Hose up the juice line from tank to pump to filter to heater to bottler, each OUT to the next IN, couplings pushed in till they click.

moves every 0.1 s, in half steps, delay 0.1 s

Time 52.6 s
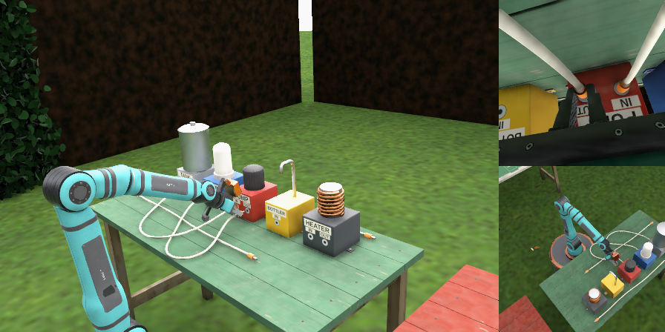C519 R478708683555567549433500574016

R527500521
R525498520
R524498521
R525496520
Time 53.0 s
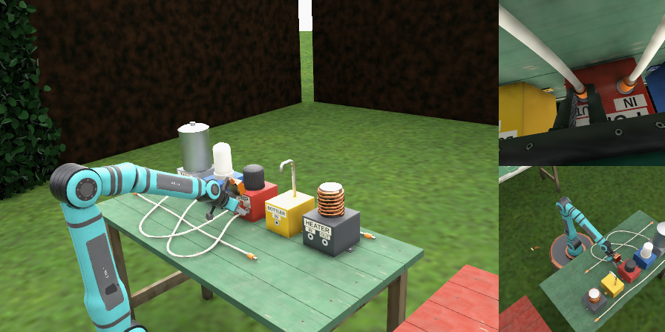C519 R482708687555568549433500574016

R528498523
R527498521
R528498523
R527498521
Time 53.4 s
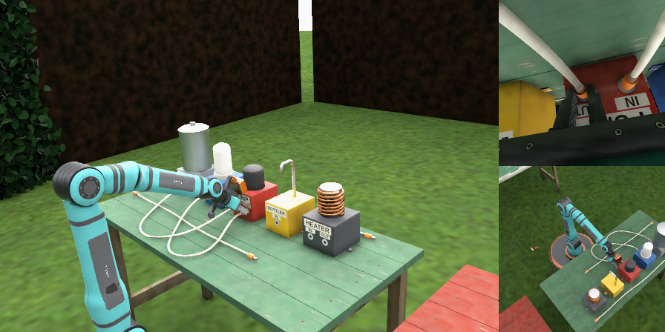C519 R483708688554569548433500574016

hold
R513498509
R506498503
R500498497
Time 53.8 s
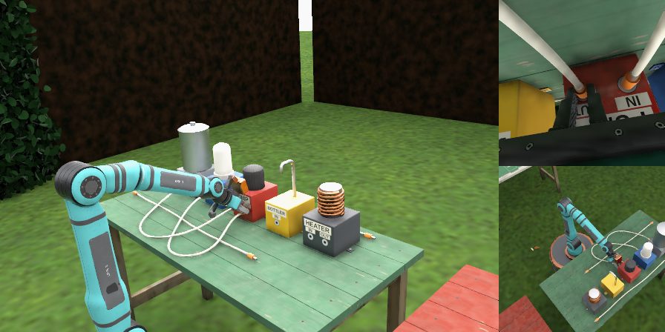C519 R484708688553570548433500574016

R495498493
hold
hold
hold
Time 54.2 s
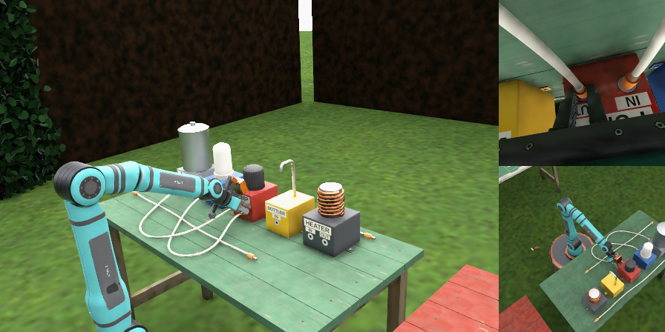C519 R484708688555568549433500574016

R497496497 B500500500
hold
hold
hold
R499498499
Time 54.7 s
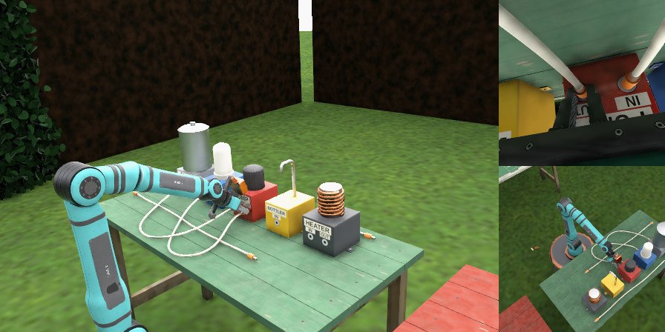C519 R484708688555567550433500574016

hold
hold
hold
R499498499500500500524
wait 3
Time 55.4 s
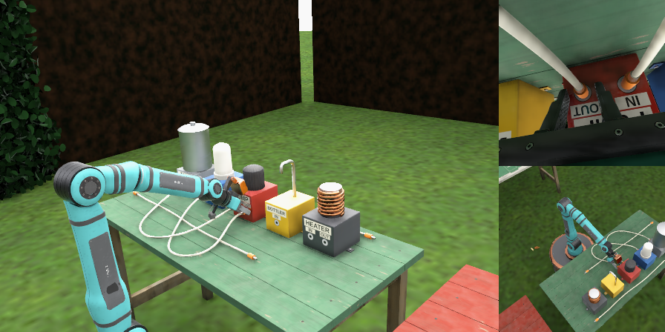C519 R484708688555567549433500574040

hold
R497492494
R491486489
R488478481500506500500
R485470472500516500500
R485466465500528500500
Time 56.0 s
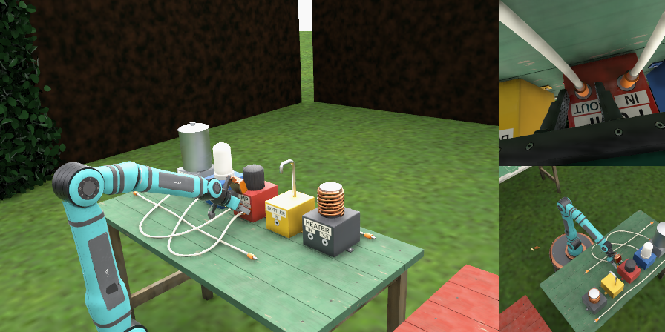C519 R483707687555567549433500574040

R487462457500540500500
R490462448500548500500
R494462444500554500500
R496464438501556498500
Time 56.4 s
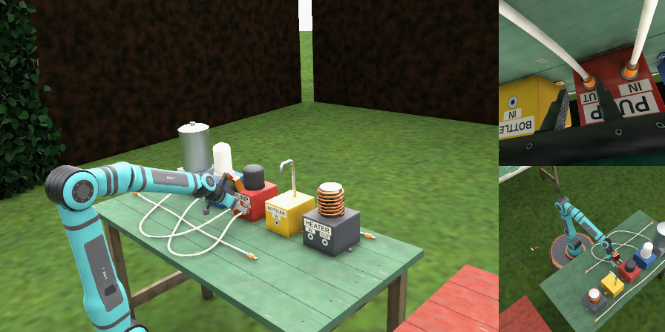C519 R481702682562568539446500584040

R499468436501556498500
R499474434501556498500
R500476432500556500500
R499480431500556500500
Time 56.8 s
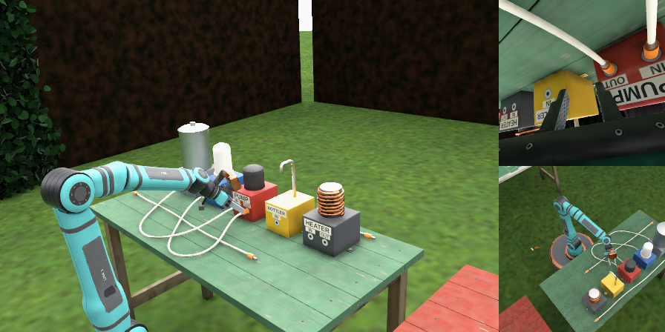C519 R481698673571567521472500596040

R500482431498554500500
R502486430498554500500
R501488428498554500500
R500490428500556500500
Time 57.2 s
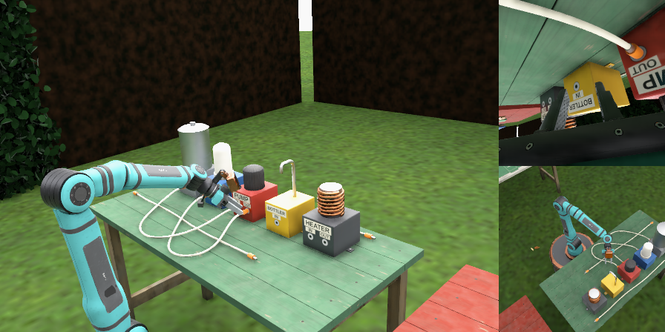C519 R481695663574567500500500600040

R499492428500556500500
R498494430500556500500
R497498429498556500500
R496500428498556501500
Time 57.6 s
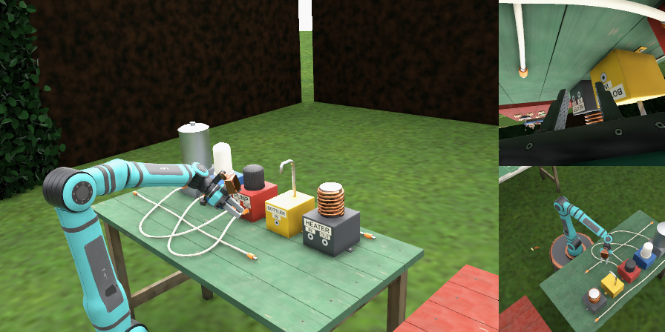C519 R481694652571567479528499596040

R493504430498556501500
R492506429498556501500
R492510431500556500500
R490514433499556503500
